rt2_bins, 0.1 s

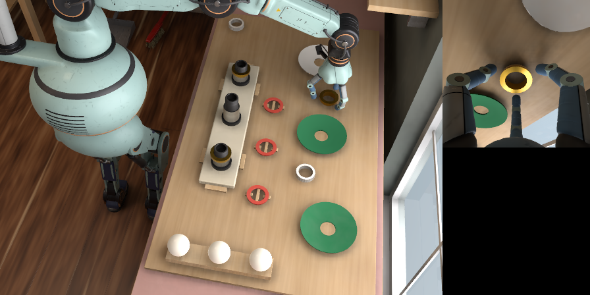R 71 -704 34, 0 -1 -100, 16 -99 0, 75, tips 0 -46 147, 40 23 147, -39 23 147. Base. Camera -1001 -625 1187, 57 14 -81, 23 -97 -1

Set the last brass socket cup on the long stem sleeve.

0 128 128 127 128 128 128 119 128 128 128 128 128 128 128 128 128 128 128 128
